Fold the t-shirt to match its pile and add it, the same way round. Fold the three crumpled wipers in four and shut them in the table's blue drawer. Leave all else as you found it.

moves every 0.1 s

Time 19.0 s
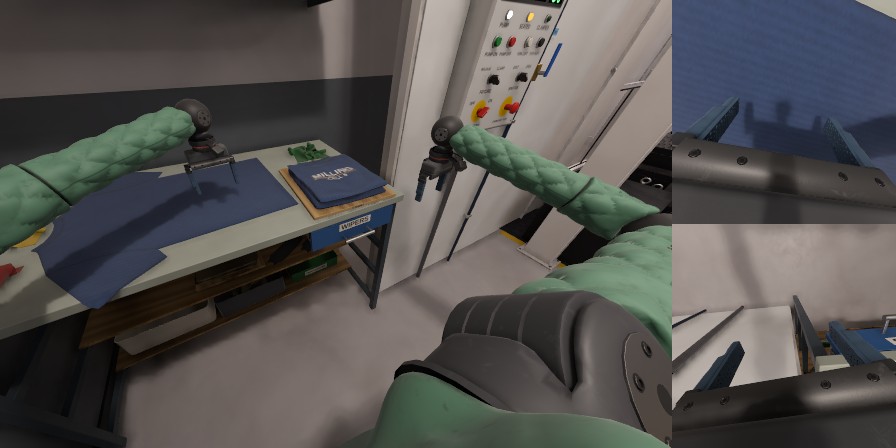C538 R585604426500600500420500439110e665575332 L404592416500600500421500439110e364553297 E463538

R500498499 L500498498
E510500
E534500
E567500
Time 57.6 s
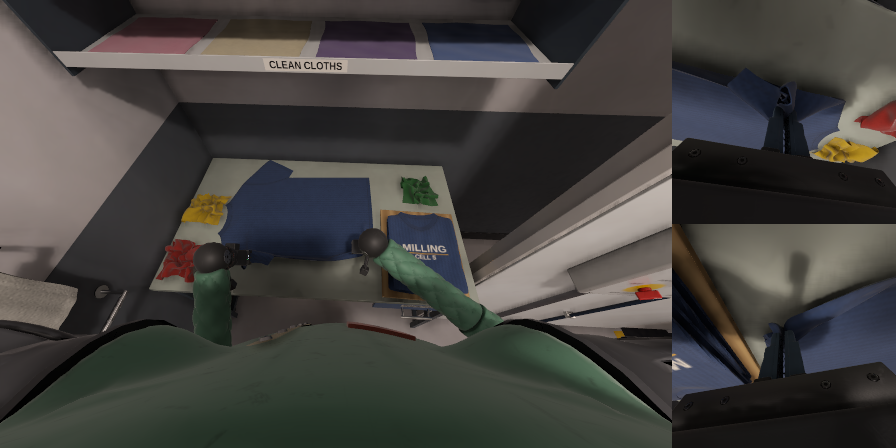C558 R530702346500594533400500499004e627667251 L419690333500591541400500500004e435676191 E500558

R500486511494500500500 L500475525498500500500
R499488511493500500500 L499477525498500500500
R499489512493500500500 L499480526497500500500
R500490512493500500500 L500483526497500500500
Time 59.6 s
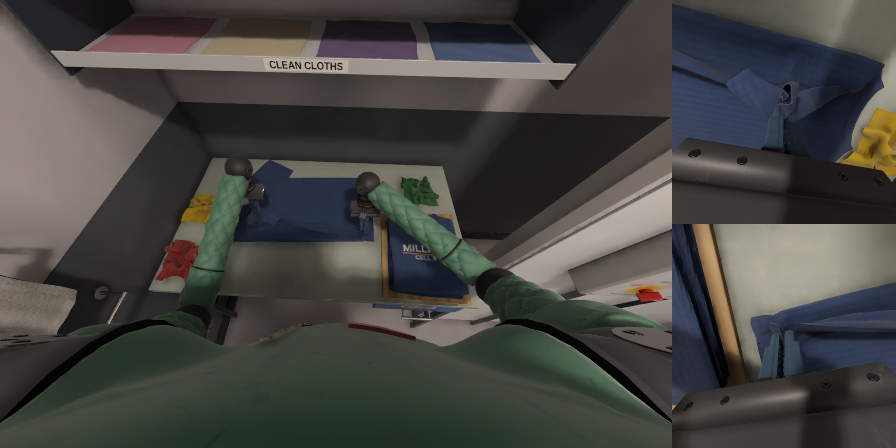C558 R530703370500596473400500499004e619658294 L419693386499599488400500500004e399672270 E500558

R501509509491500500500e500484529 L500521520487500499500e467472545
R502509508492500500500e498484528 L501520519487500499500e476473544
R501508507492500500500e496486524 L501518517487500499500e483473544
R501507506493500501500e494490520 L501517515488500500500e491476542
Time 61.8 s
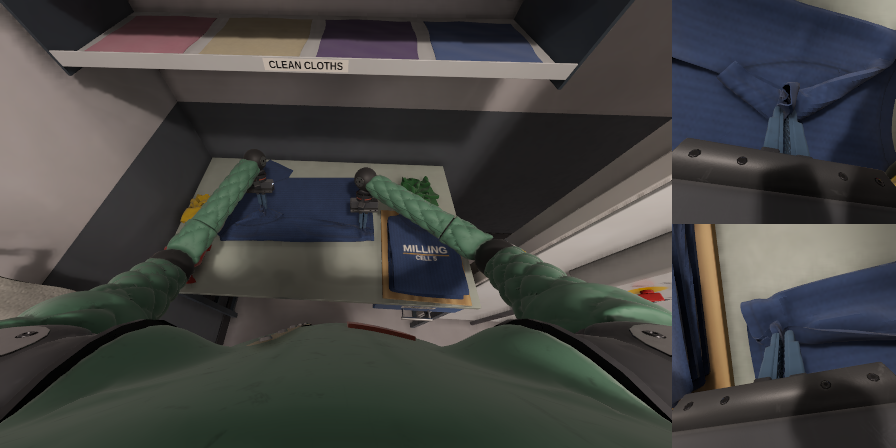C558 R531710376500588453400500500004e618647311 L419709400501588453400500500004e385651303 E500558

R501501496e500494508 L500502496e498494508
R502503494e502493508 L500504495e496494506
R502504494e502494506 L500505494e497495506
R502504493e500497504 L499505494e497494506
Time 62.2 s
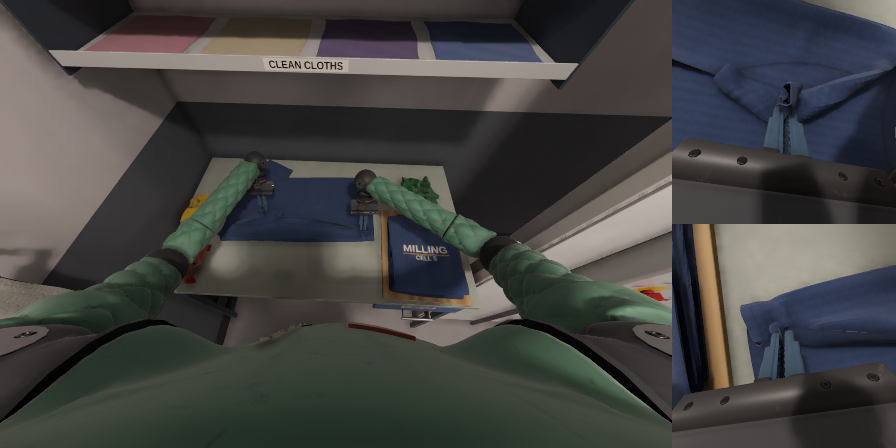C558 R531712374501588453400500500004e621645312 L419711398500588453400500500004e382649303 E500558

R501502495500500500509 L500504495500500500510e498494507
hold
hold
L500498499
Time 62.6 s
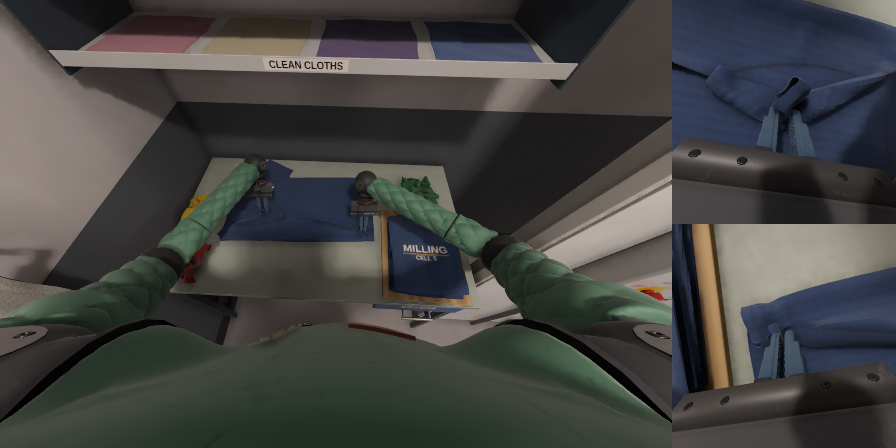C558 R531712374501588453400501500004e621644312 L419713397500588453400500500014e380648303 E500558

hold
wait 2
R501500498
hold
hold
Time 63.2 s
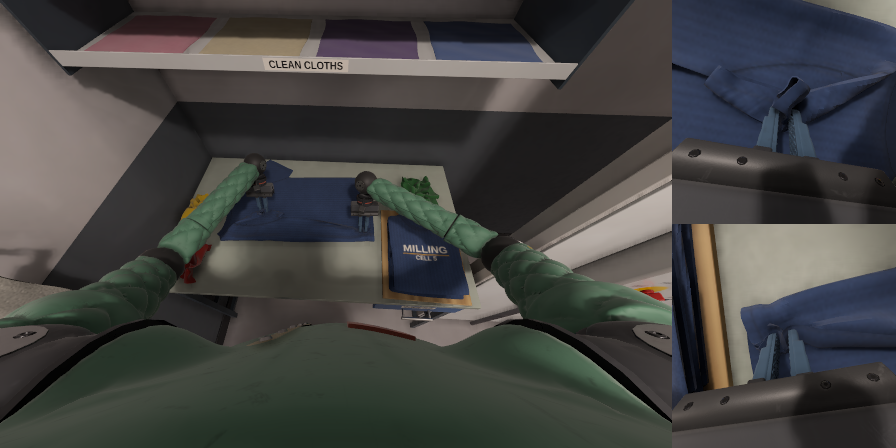C558 R531713373501588453400501500013e621645312 L419713397500588453400500500014e380648303 E500558

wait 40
R501499499500500500511 L501499499500500500510
L500499499e503496508
R502499499500500500515 L500499499500500500520e500493509
R504500498 L498498499e498492510
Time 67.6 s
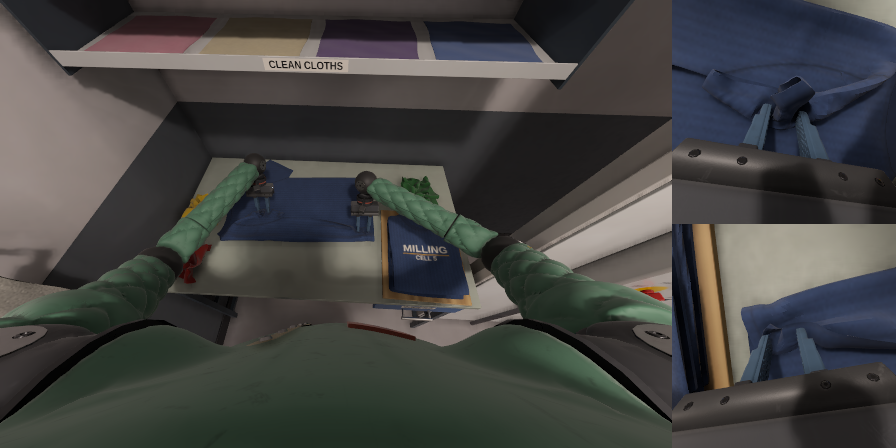C558 R531713373501588453400501500033e621645312 L419713397500588453400500500034e379646303 E500558

R506500498500500500511 L498498499500500500510e498492510
R506499499 L498498499e498492510
R506499499500500500510 L499498498500500500510e499492509
R506499499 Le499492509
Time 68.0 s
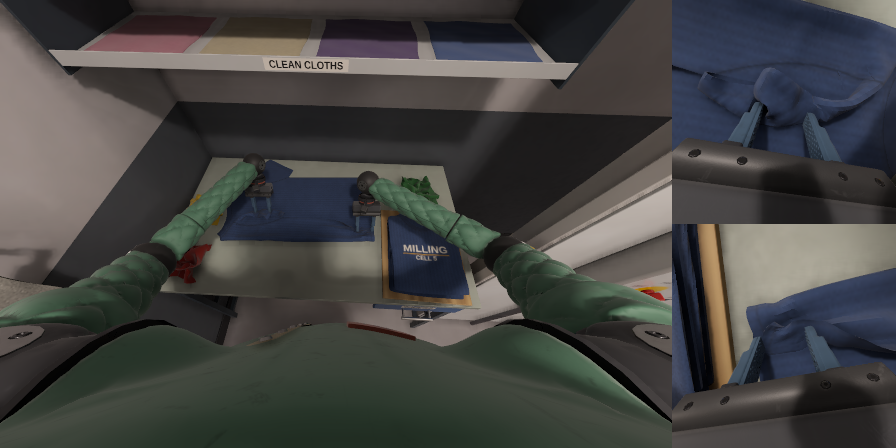C558 R533713373501588453400501500054e623644311 L418713397500588453400500500054e376643304 E500558

R505499500 L500498500e500492510
R504497503502500500500 L500496503502500500500e499491511
R503493507503500500500 L500492507503500500500e499490512
R502488513505500500500 L501487512505500500500
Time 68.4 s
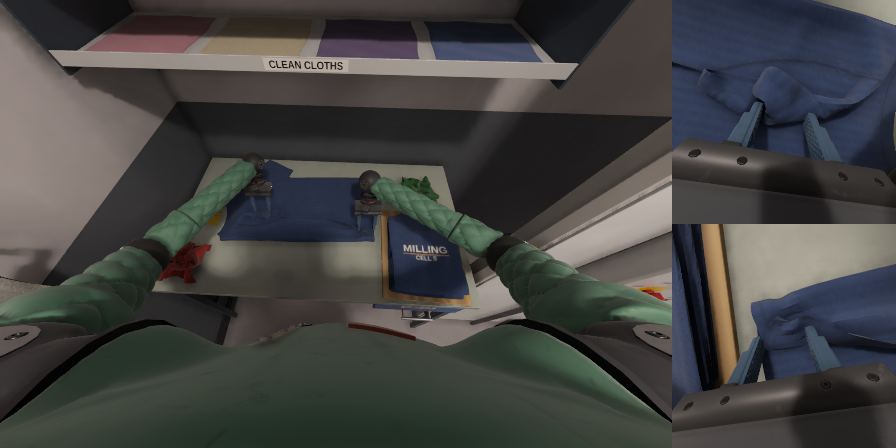C558 R535712374500589454400500500054e624643311 L417712398500589454400500500054e373640306 E500558

R502484519507500500500 L501483517507500500500
R502480524509500500500 L501479522510500500500
R503478527511500500500 L502478524511500500500
R503477528511500500500 L502478524510500500500
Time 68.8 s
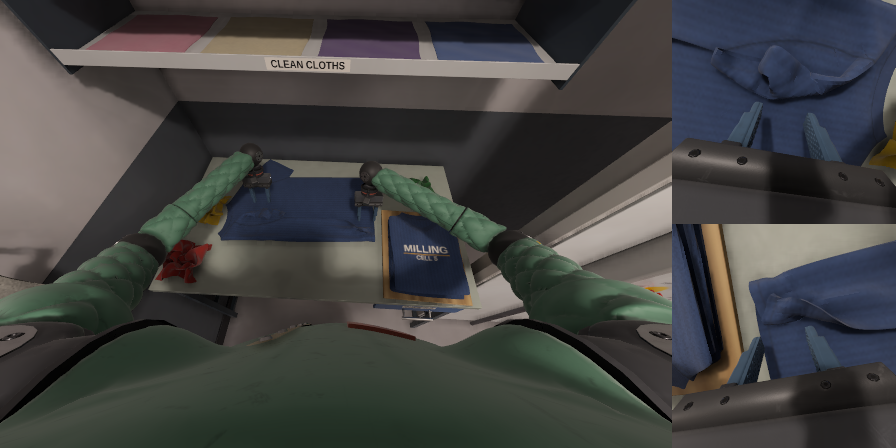C558 R535705384501594466400501500054e626640314 L418704407500594466400500500054e372637309 E500558

R504477527511500500500 L503477525510500500500
R502500500500500500500 L503504490497500500500
L502513479
hold
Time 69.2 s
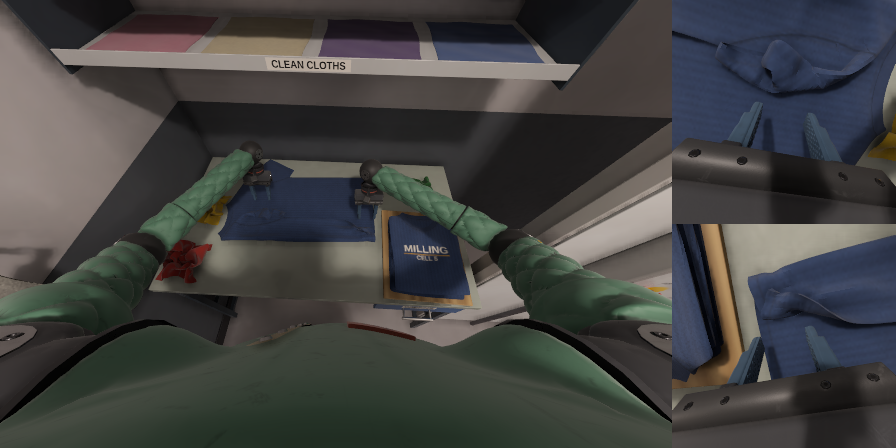C558 R535704385501594466400501500054e627640315 L419704408501594467400501500054e373637308 E500558

hold
hold
R500498499e489507501
Re485513496
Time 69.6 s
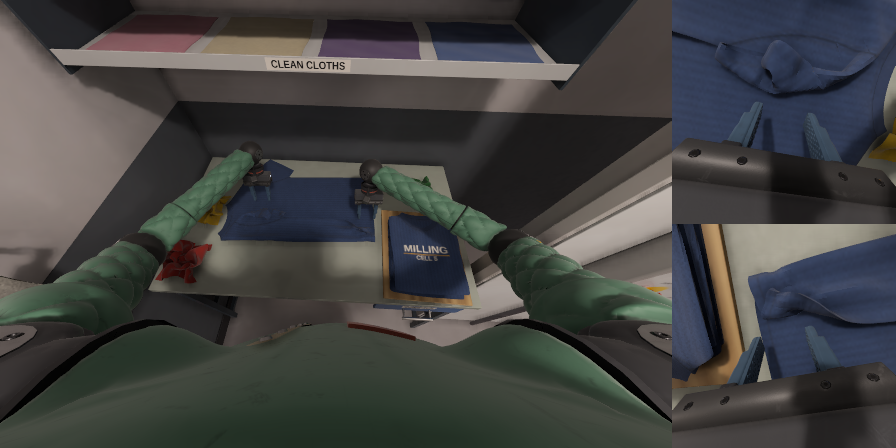C558 R535704385501594466400501500054e626641314 L419704408501594467400501500054e372637308 E500558

Re482516493
R500498499e485513494
R499499498
hold
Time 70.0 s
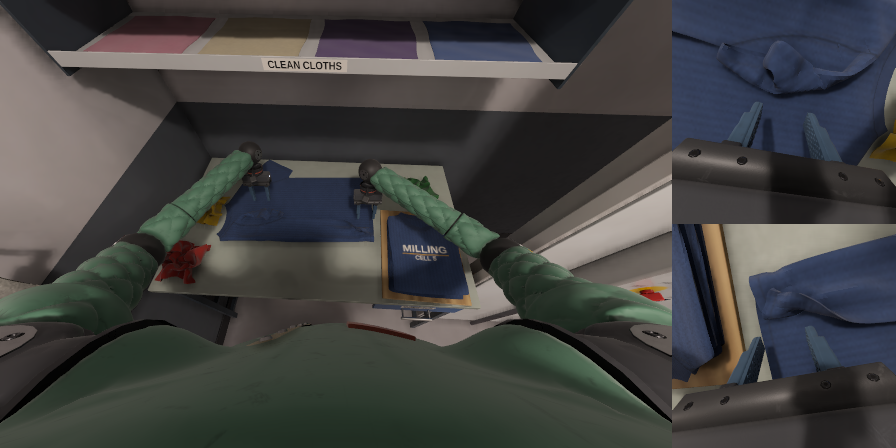C558 R534704384500594466400500500054e620646310 L417704408500594467400500500054e370637308 E500558

hold
hold
Re491505500
Re483515493
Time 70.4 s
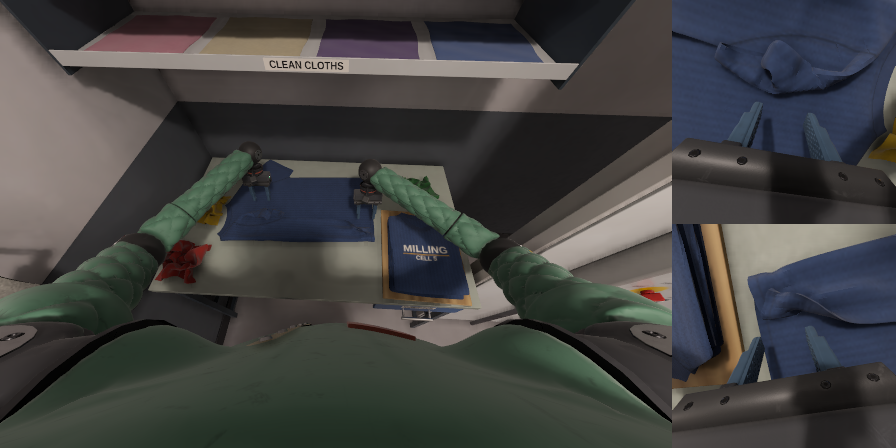C558 R534704384501594466400501500054e621646310 L417704408501594467400501500054e371637308 E500558

R500499498e476523487
Re471525485
Re470523485
Re468522485
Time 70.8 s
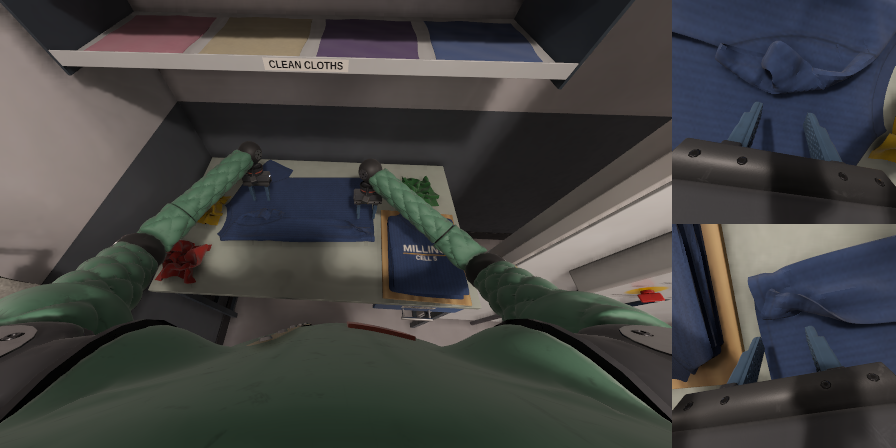C558 R534704384500594466400500500054e611656302 L417704408501594467400501500054e371637308 E500558

Re467521486
Re476514493
R501499499
hold
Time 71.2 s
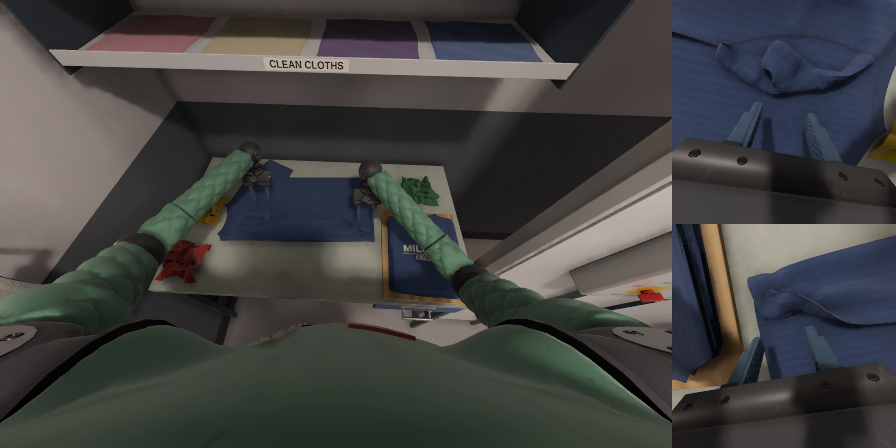C558 R534704384500594466400500500054e604663297 L418704408501594467400501500054e371637308 E500558

hold
hold
hold
Le517511501
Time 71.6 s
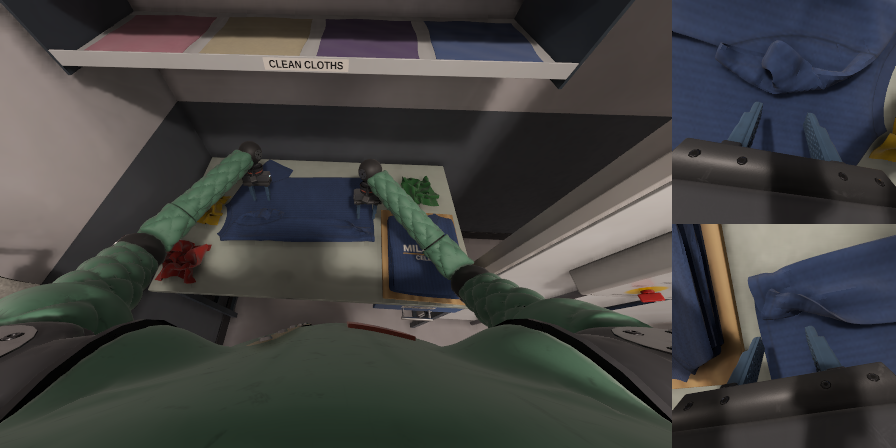C558 R534704384501594466400501500054e604663297 L418704408501594467400501500054e371637308 E500558

L501498499e526521497
Le531525496
Le532524497
Le533522498
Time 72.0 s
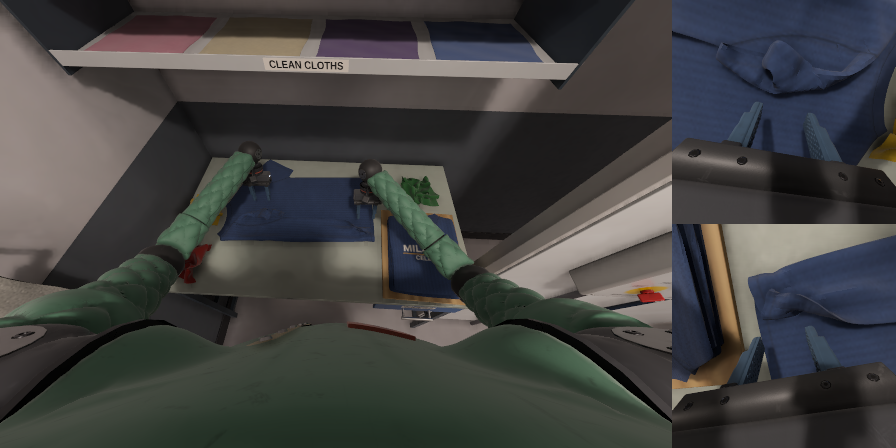C558 R534704384501594466400501500054e604663297 L418704408501594467400501500054e380647304 E500558

Le534521498
Le536519499
Le536517501
hold
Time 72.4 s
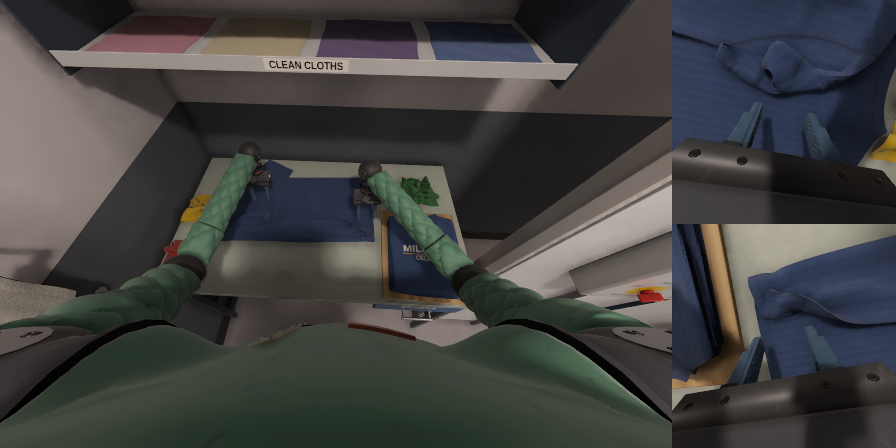C558 R534704384501594466400501500054e603663297 L417704408501594467400501500054e393656301 E500558

Le513502506
hold
hold
hold
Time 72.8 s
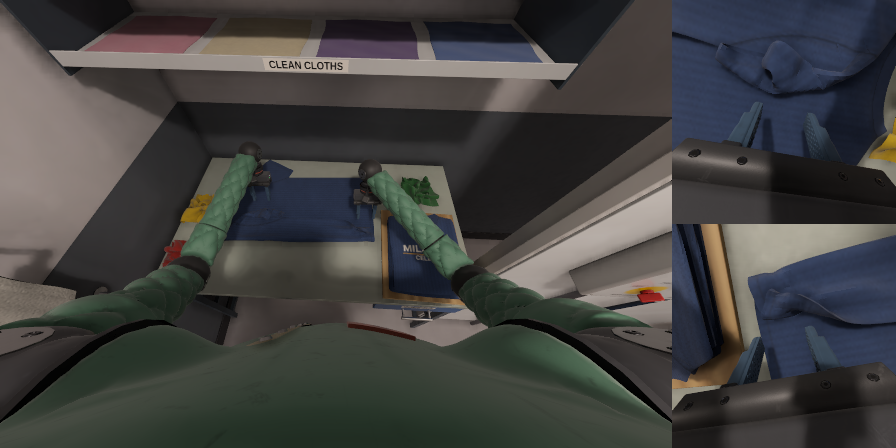C558 R534704384501594466400501500054e603663297 L417704408501594467400501500054e395657301 E500558

R501497499503500500500 L500497498503500501500
R501496498507500500500e511496501 L501496497507500501500
R501495497513500500500e523493499 L501494495513500500500
R501494496517500501500e524494493 L501492494517500500500
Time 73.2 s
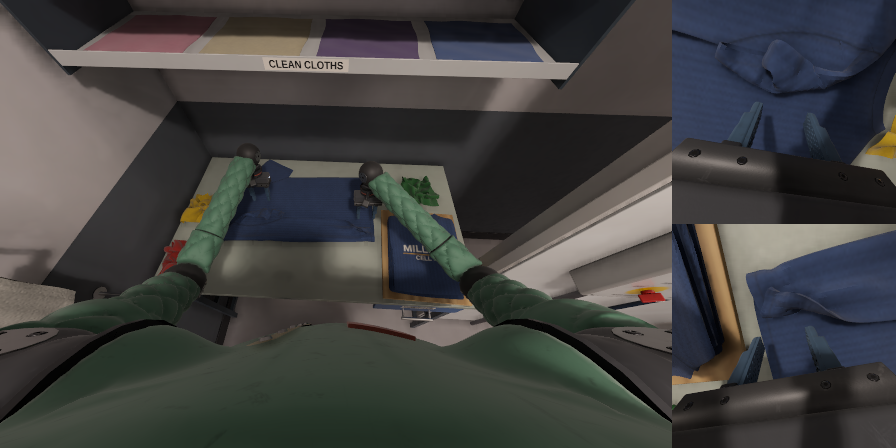C558 R534703384501598479400501500054e609661295 L418703407500598480400500500054e393659295 E500558

R501492496519500501500 L500491492519500500500
R500493495519500501500 L501491492519500500500
R500495495517500500500 L502494491517500500500
R499496495514500500494 L501496491513500500495
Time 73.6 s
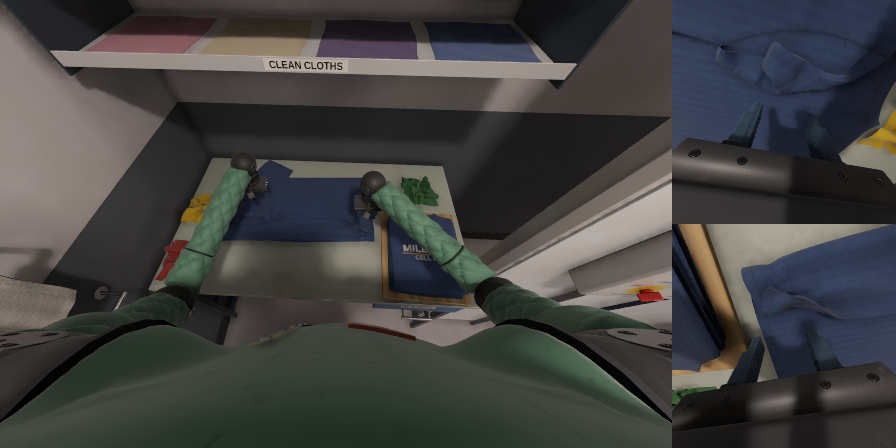C558 R534701383500600502400500500054e617661288 L418700405500600503400500500054e387663282 E500558

R500498492510500500500 L501498488509500500500
R500500488507500500488 L501500483507500500490
R500501483505500500500 L502501476505500500500
R500501478505500500483 L501501472505500500496
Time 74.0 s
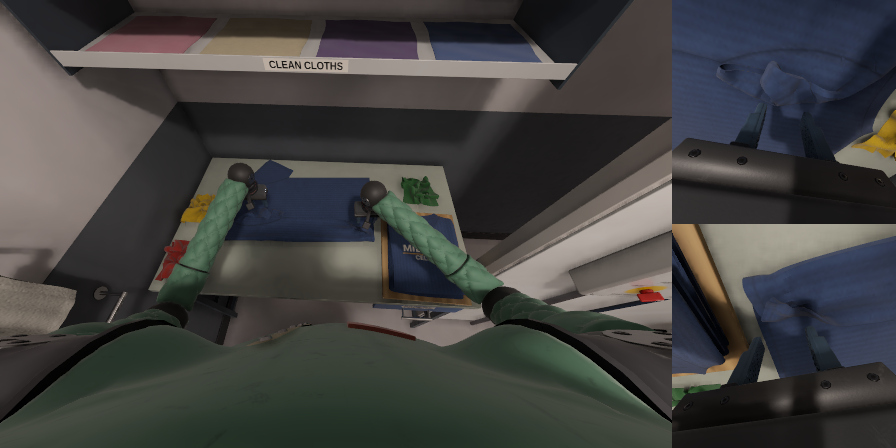C558 R533701377500599514400500500054e621662281 L418701396500599514400500500040e384666270 E500558

R500503474504500500500 L501502469504500500500
R500504473504500500477 L501503467504500500495
R499504475503500500500 L502504468503500500500
R499504477503500500494 L501504471502500500495
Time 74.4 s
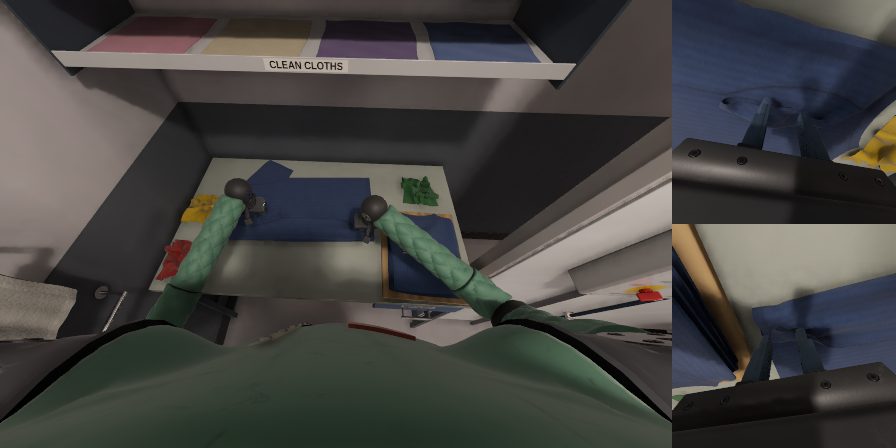C558 R533703368500598520400500500025e625664273 L419702384500598520400500500030e381668256 E500558

R500505482 L500504479502500500500
R501506487 L500506485
R500508492 L501508491
R500510495 L501510494
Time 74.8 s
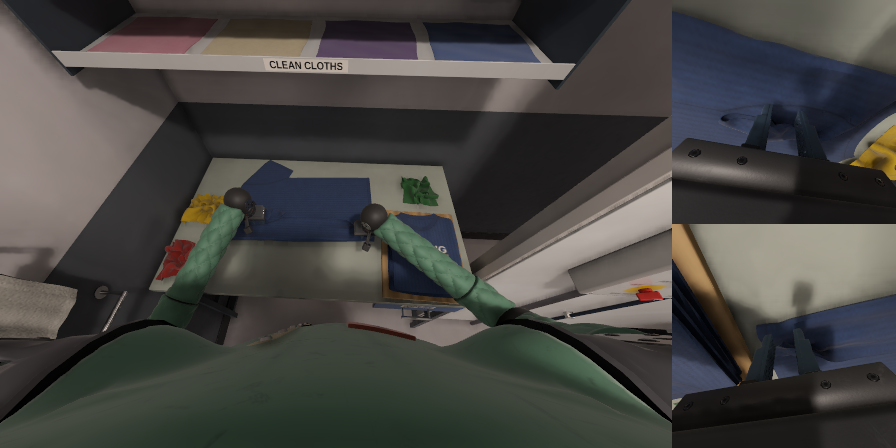C558 R533706363500598520400500500025e627664268 L419706379500598521400500500030e380668249 E500558

R500511497 L501513497
R501512498 L500514498
R501510498 L500511498
R500508498 L500508498
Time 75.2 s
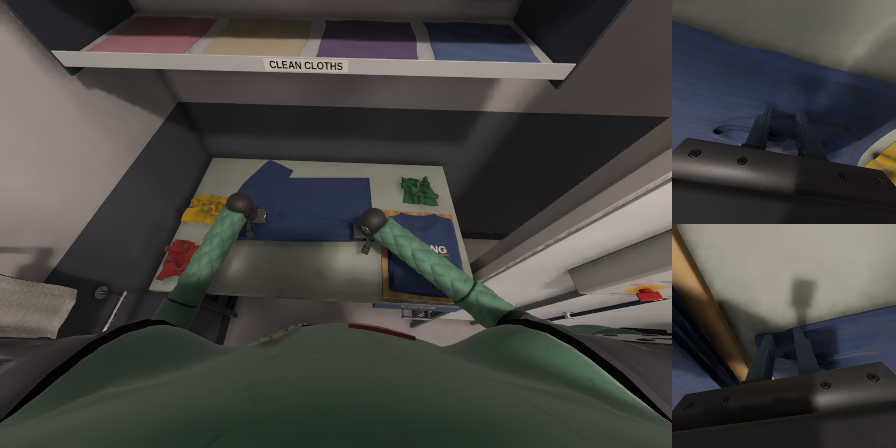C558 R533711362500598520400500500025e626665267 L418711378500598521400500500030e381668247 E500558

R500503498 L501504498
hold
R501499499
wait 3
L500498499
R500498498
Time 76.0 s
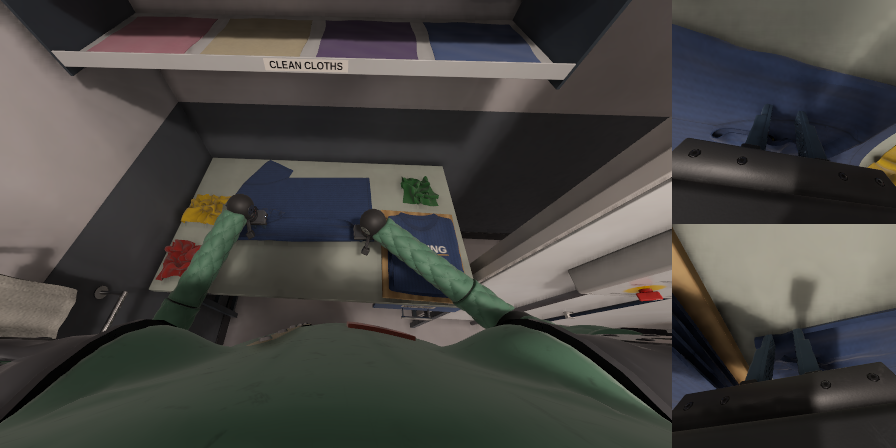C558 R533712362500598520400500500025e626665266 L418712378500598521400500500030e381669246 E500558

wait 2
L500498499
hold
R501499501 L500498500
R501499502 L501499503
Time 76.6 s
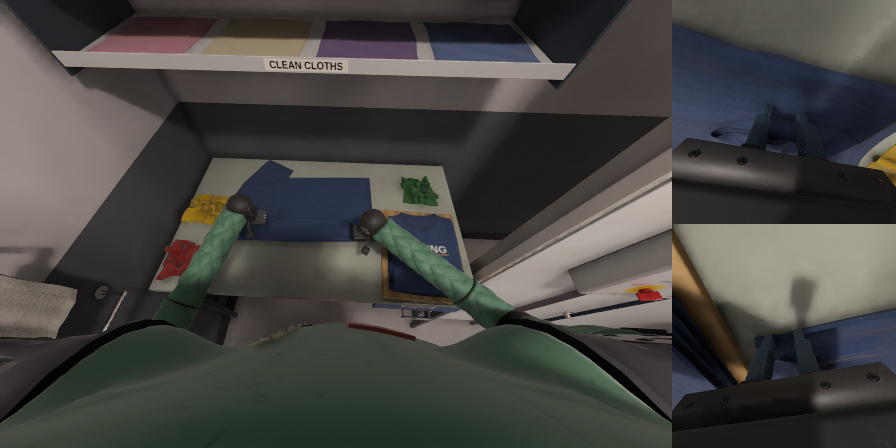C558 R533712362500598520400500500025e626665266 L418712378500598521400500500030e381669247 E500558

R501498505 L500499508
R501498508e499498510 L500498513
R501499510 L500498515
R501499511 L500499516
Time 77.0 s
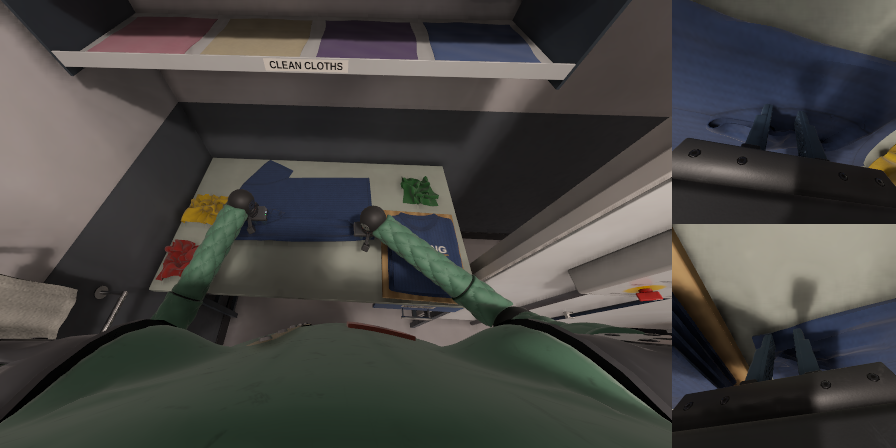C558 R533712366500598520400500500025e626664269 L418712383500598521400500500030e382669251 E500558

R501499512 L500498516
R502499512 L499498517
R502499512 L499498517
R502499512 L499498518
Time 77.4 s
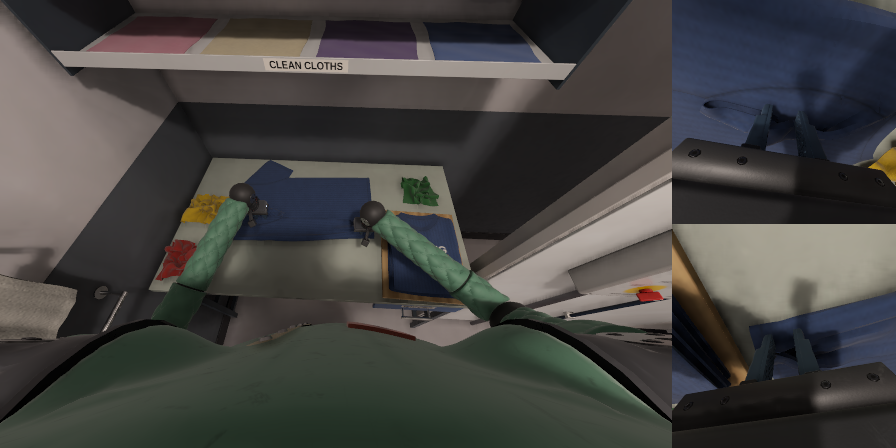C558 R533712371500598520400500500025e624664272 L417712391500598521400500500030e383668257 E500558

R502499514 L499498518
R502499515 L498499519
R502499515 L498499520
R502500515 L498499521
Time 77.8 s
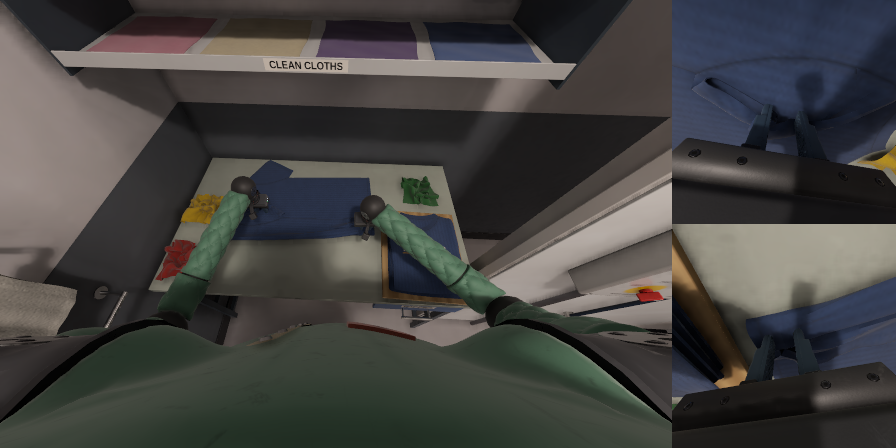C558 R534712377500598520400500500025e623664276 L417713400500598521400500500030e385668265 E500558

R502500516 L499499520
R502499517 L499498521
R503500517 L499498521
R502500516 L499498521
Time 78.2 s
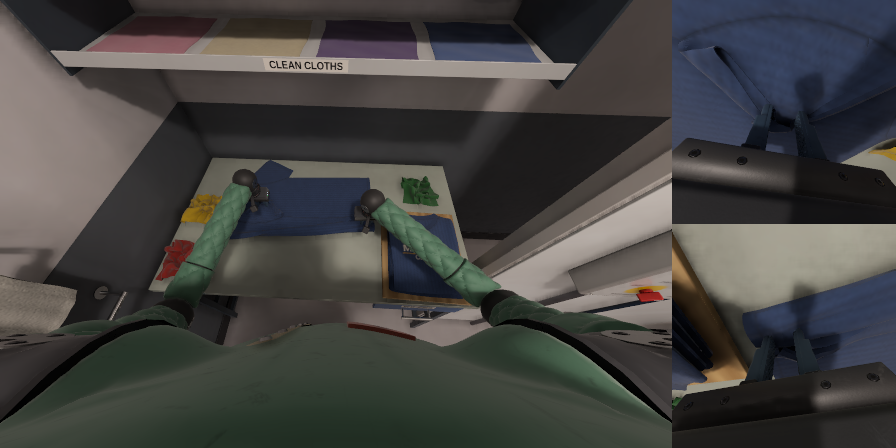C558 R535713384500598520400500500025e621664280 L416713408500598521400500500030e387666273 E500558

R502499517 L499499520
R501499517 L499498520
R501498518501500500506 L499497520500500500505
R501494519500500500500 L499493521
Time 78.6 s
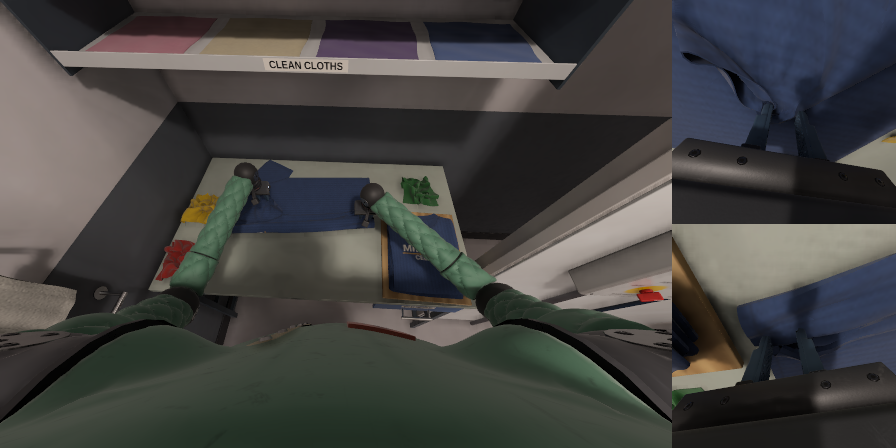C558 R535712392500598521400500500031e618663284 L415713417500598520400500500034e390665281 E500558

R501488523499500500506 L499488523499500500510
R500484525e491492527 L499483525498500500500
R500480525498500500505 L500479525498500500504
R500477524497500501500 L501476524498500500500
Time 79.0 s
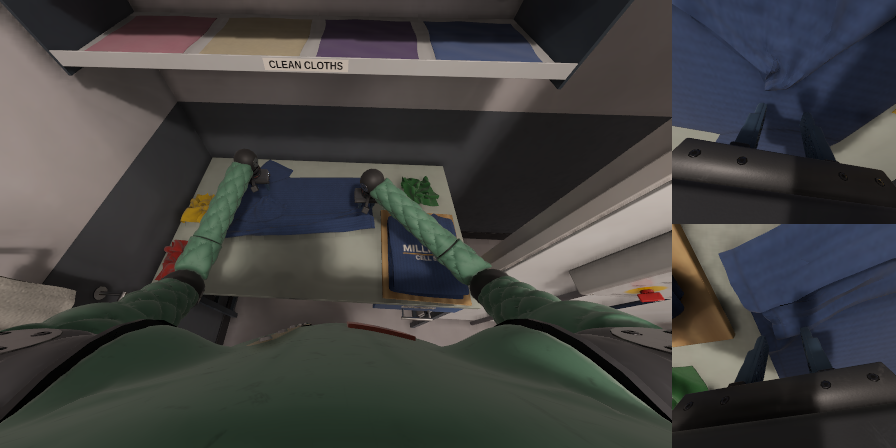C558 R535706402500598518400500500042e615660293 L415706428500598518400500500044e392661291 E500558

R500476522497500501506 L501476522498500501505
R500477521498500500500 L500476520498500501500
R500482516498500500506 L500481515498500500505
R500486511 L501485510
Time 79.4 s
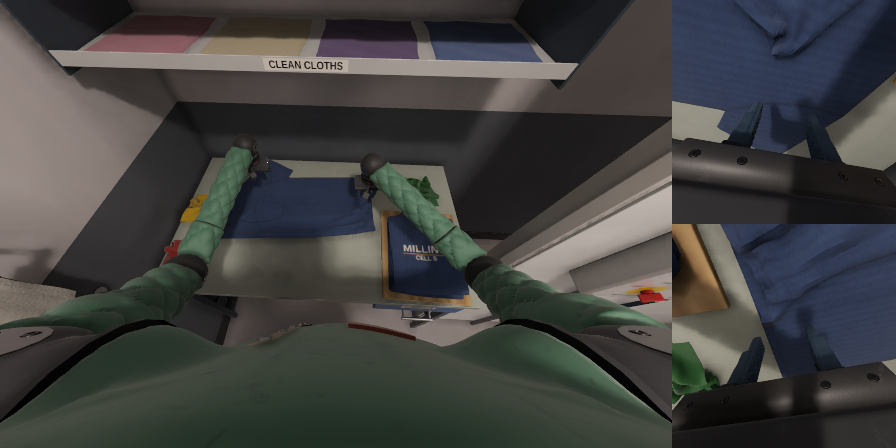C558 R534699410500599514400500500054e612657301 L414698435499599515400499500054e394656301 E500558

R500491505 L501491505499500500500
R500495501
hold
hold
hold
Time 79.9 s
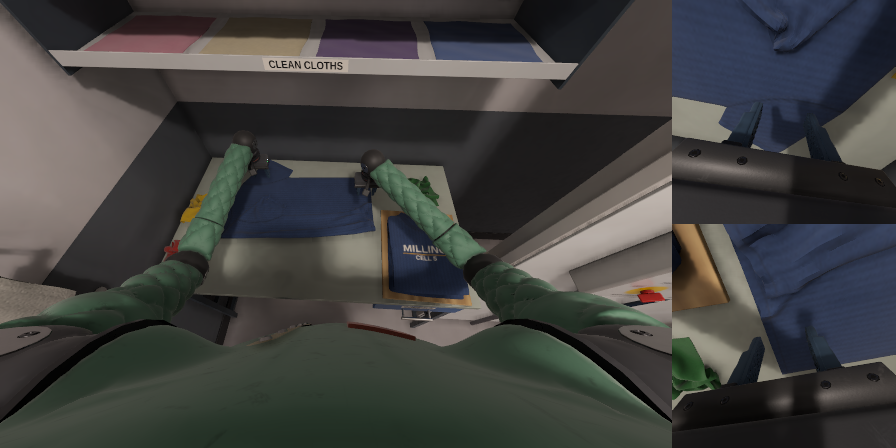C558 R534697411500599514400500500054e611656303 L414696436500599514400500500054e394655304 E500558

R500499497 L500499494
R500500494 L500499487
R499500490 L498500477
R499500486 L497500469501500500500
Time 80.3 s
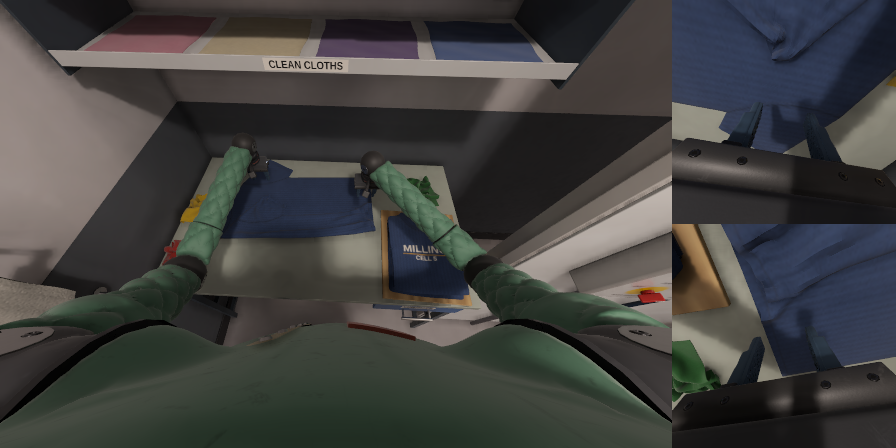C558 R534697410500599514400500500054e612656301 L414697433500599514400500500054e392656299 E500558

R498501482501500500500 L495502459
R498502479 L495501454
R497503477501500500500 L495502449501500500500
R498503477501500500500 L496504447
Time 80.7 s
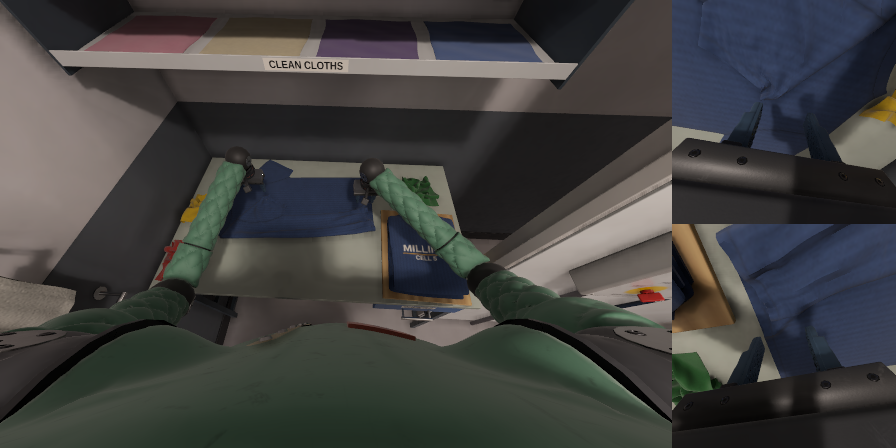C558 R533698403500599515400500500054e614659296 L413698416499599516400499500054e386662282 E500558

R498504476501500500500 L496505448
R498504477501500500500 L496504449500500500500
R497505479 L497504453501500500500
R498505481501500500500 L497505457
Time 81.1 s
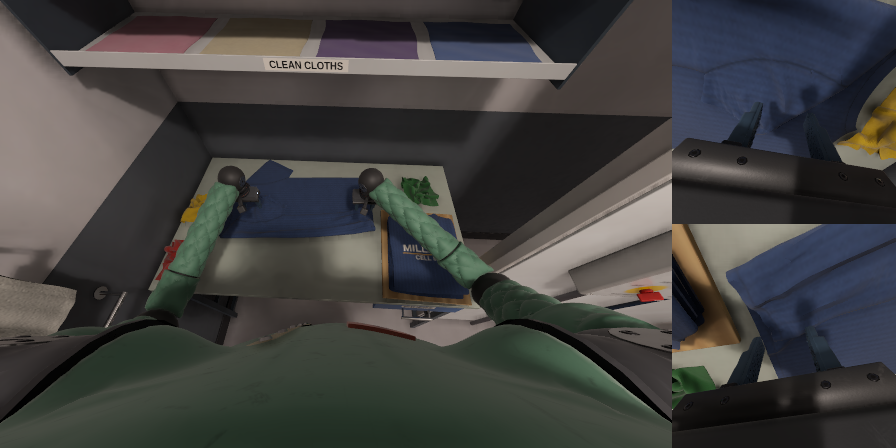C558 R532700394500599517400500500054e616661290 L411700396499599517400499500054e379665263 E500558

R499505483 L497506465
R500505486 L499506473
R501507491e502500498 L500507481
R501510493 L500510486
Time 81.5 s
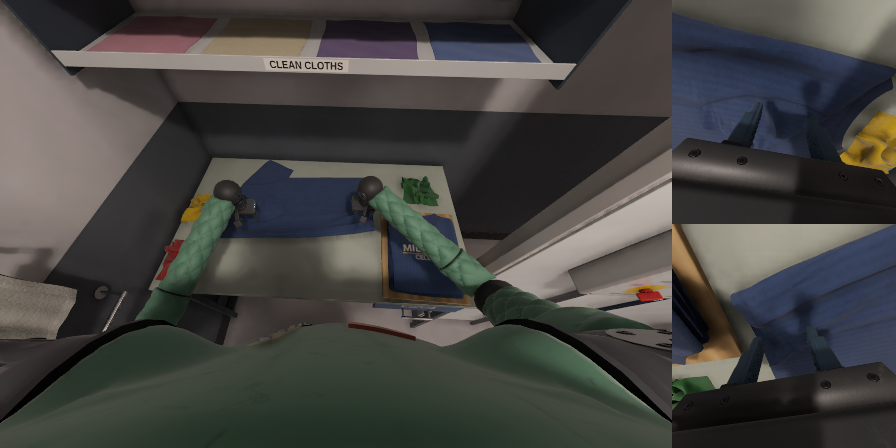C558 R531703388500598517400500500054e618662287 L410703382499598518400499500054e377666252 E500558

R501514494 L501513489
R500516493 L501515489
R501516494 L501515490
R501514495 L500514492
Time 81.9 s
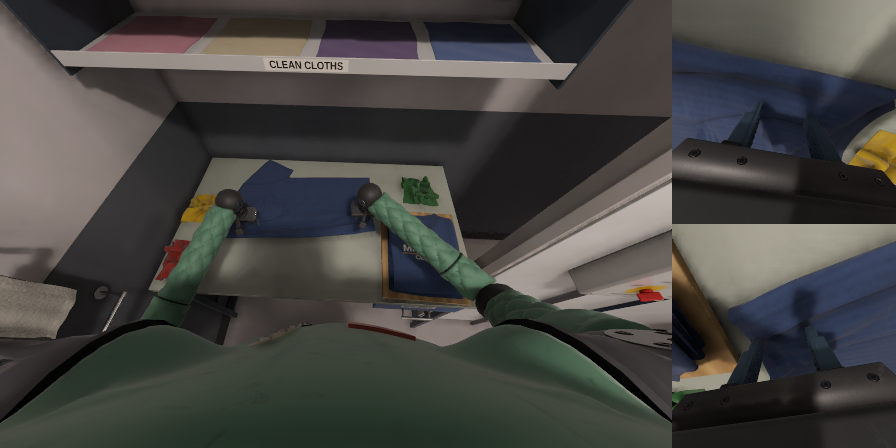C558 R531710385500599517400500500054e618663284 L410710378500598517400500500054e377666246 E500558

R501511496 L500511494
R501507497 L501507495
R501504498 L501503497
hold
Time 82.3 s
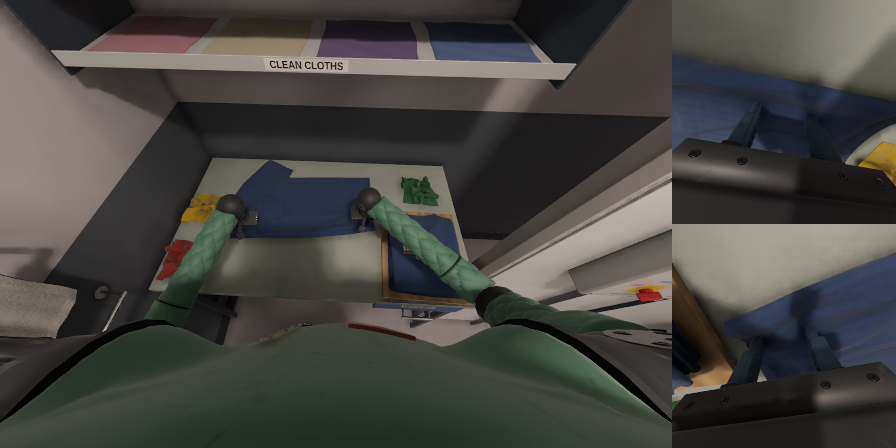C558 R531714385500598517400500500054e618664283 L410714376499598517400499500054e377667245 E500558

R501499496
R501499492 L501498497
R501499487 L501498494
R500499483 L501498492
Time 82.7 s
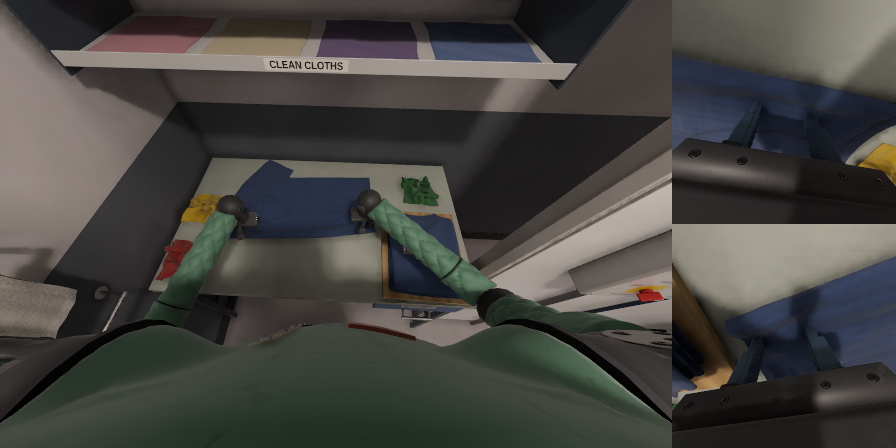C558 R531714382500598517400500500054e619664281 L410714375499598517400499500054e377667244 E500558

R500499479 L500498491
R501499478 L500498491
R501499478 L501499491
R501499481 L501499492
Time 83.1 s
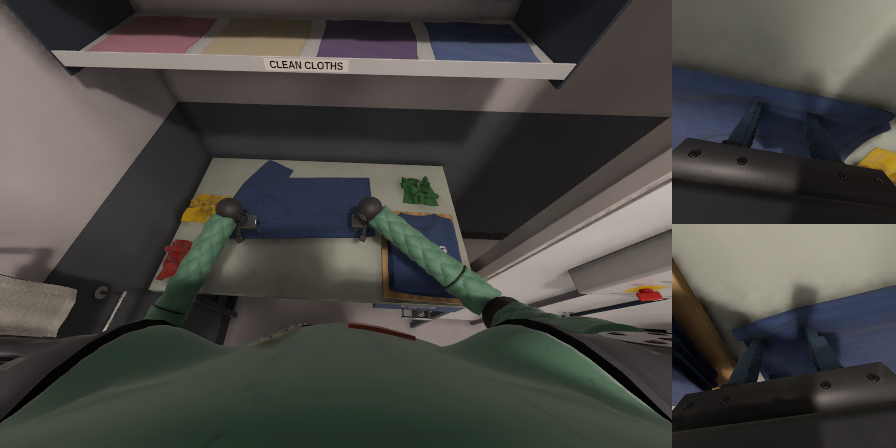C558 R531714375500598517400500500054e621665275 L410714372499598517400499500054e376666241 E500558

R501499486 L501499494
R501500490 L501498496
hold
hold
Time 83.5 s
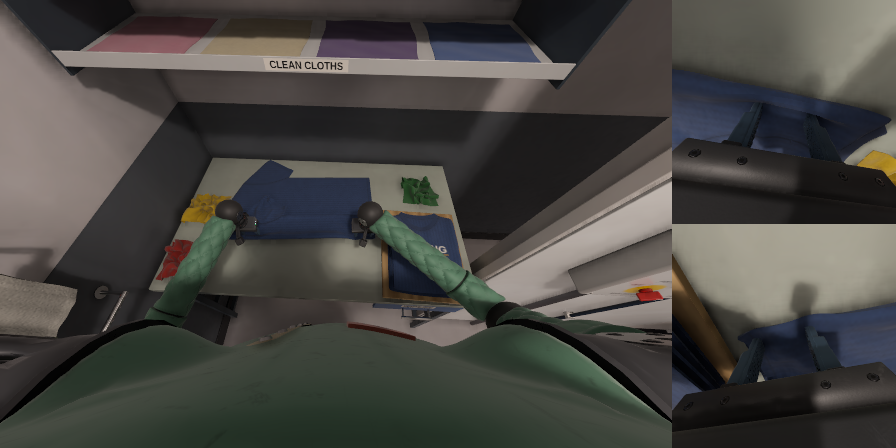C558 R531714370500598517400500500054e622665272 L410714370499598517400499500054e376666240 E500558

hold
hold
hold
R500494499 L501494499
R500490499 L501490499
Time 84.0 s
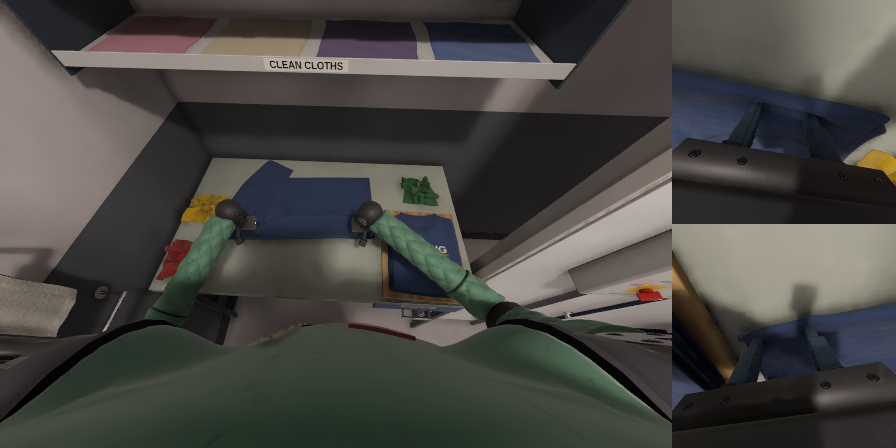C558 R531712370500598517400500500054e622665272 L410713370499599517400499500054e376666239 E500558

R501484500 L500484500
R501481501 L501480501
R501481502e501496510 L501480502
R501484502 L501483502
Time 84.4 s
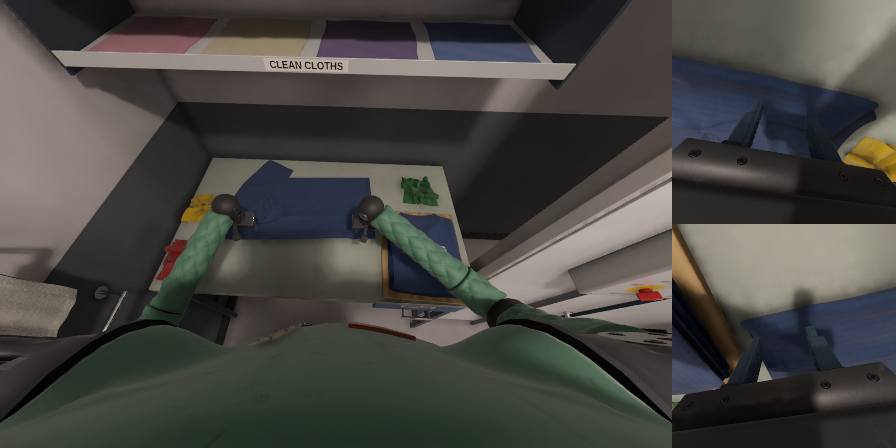C558 R531706370500598518400500500054e623664275 L410706371499598517400499500054e374665241 E500558

R502488504 L501488505
R502492506 L502492509500500500497
R502494511 L503494516501500500500
R502494516499500500500 L503493523
